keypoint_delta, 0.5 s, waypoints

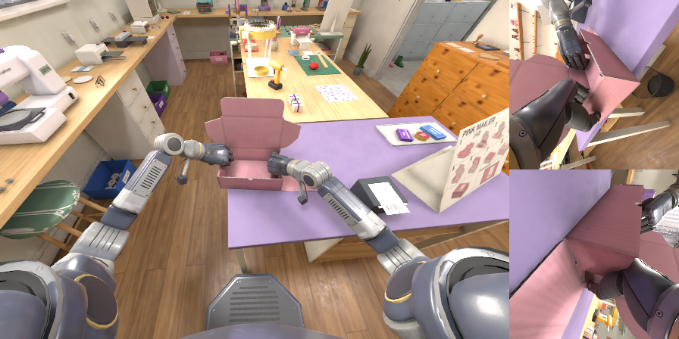R 97 551 471, 11 60 79, -99 6 9, 0, tips 15 37 124, 21 52 125, 4 50 125, -12 49 121, -27 49 109. L -127 530 456, 6 87 50, -100 4 4, 4, tips 15 -38 122, 21 -56 124, 4 -57 123, -12 -58 122, -28 -59 109. Base. Head -2 51. Camera 1375, 0 78 62, 100 0 0

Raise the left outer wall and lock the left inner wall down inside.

R541507509483495507483495504t501510497i500495498m501499499r499499500l500500500 L541501492495499499486500502t504469485i499515494m500507497r501504498l500501500 B500500500 E499500
